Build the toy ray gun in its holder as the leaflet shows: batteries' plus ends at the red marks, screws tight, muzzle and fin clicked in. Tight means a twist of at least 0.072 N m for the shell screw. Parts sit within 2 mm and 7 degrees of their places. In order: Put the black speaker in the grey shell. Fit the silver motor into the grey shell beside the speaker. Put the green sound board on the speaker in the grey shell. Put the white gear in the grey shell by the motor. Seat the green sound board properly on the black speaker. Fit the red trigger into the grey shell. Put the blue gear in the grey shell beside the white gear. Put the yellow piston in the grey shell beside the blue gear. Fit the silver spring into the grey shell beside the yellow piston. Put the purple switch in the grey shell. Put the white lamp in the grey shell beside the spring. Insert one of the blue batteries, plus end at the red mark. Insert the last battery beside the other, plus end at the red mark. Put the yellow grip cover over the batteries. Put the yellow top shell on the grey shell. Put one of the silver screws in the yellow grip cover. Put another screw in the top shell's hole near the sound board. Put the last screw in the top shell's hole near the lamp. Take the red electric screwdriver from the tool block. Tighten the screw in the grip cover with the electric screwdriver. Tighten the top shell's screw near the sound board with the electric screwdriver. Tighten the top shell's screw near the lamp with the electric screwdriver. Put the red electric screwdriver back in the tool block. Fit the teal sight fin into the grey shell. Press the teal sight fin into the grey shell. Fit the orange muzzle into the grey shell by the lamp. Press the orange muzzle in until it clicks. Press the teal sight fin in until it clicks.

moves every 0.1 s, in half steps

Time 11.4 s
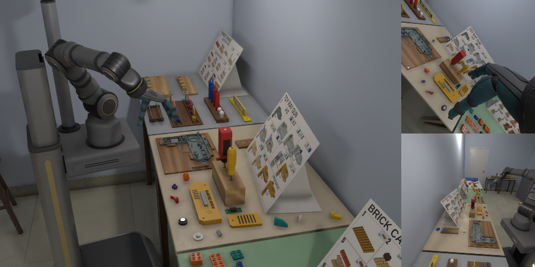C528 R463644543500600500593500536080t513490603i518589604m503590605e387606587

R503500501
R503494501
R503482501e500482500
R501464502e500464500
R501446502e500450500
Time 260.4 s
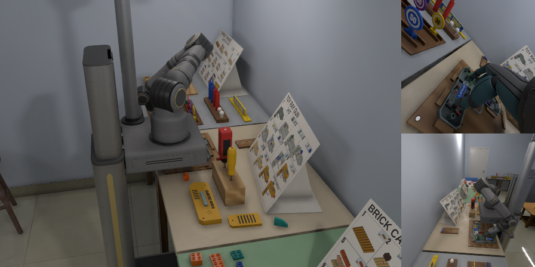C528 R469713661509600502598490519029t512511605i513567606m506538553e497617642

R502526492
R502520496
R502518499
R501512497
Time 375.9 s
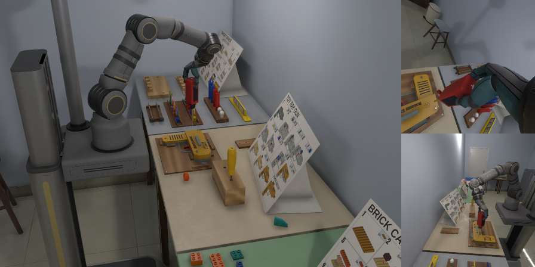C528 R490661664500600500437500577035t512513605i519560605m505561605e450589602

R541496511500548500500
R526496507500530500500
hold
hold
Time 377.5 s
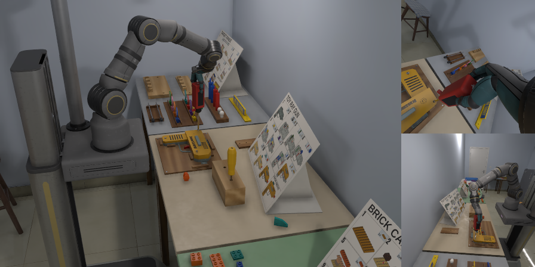C528 R496668667500600500455500589035t512513604i519560605m505561605e452590603

hold
hold
hold
R501508497
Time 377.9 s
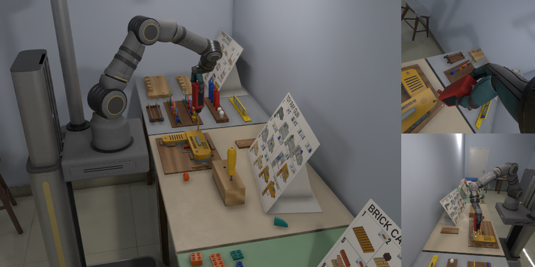C528 R496668667500600500455500589035t512513604i519560605m505561605e452590603

hold
hold
hold
hold
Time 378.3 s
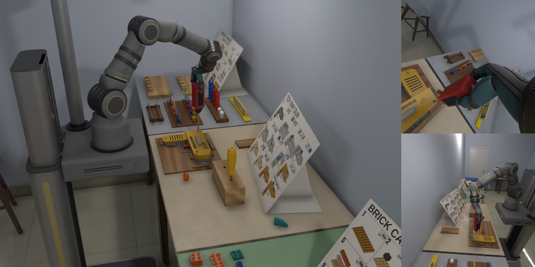C528 R495668667500600500455500589035t512513604i519560605m505561605e452590603

R502508499
hold
hold
R501508497
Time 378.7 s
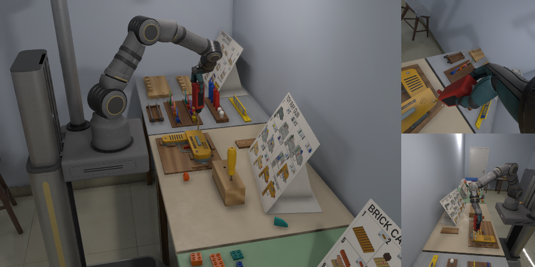C528 R496668667500600500455500589035t512513604i519560605m505561605e452590603

hold
hold
R501508497500500500500
hold
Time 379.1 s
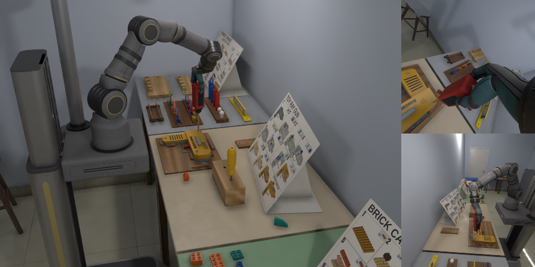C528 R496668667500600500455500589035t512513604i519560605m505561605e452590603

hold
hold
hold
hold
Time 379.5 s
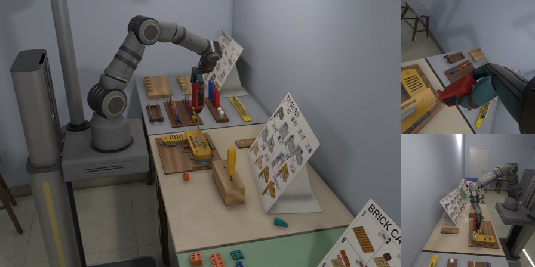C528 R495668667500600500455500589035t512513604i519560605m505561605e452590603

hold
hold
Rt506538487i499480494
hold
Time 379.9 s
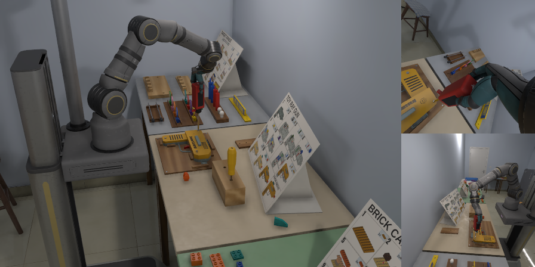C528 R495668667500600500455500589035t512513604i519560605m505561605e452590603

hold
R501508497
hold
hold
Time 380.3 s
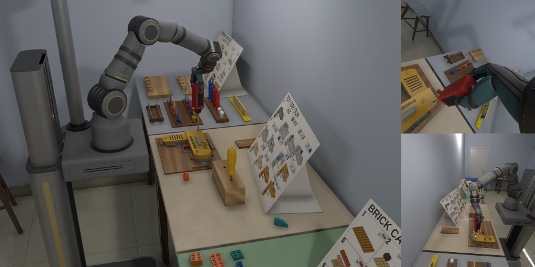C528 R495668667500600500455500589035t513512605i521560605m505561605e452590603

hold
R502508499
hold
hold
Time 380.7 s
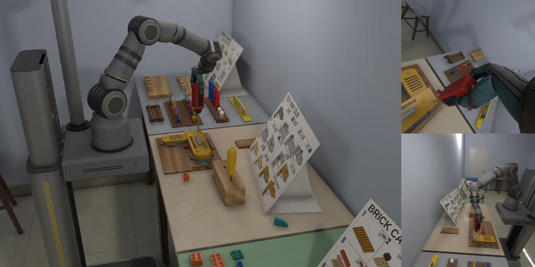C528 R495668667500600500455500589035t513512605i521560605m505561605e452590603

hold
hold
hold
hold
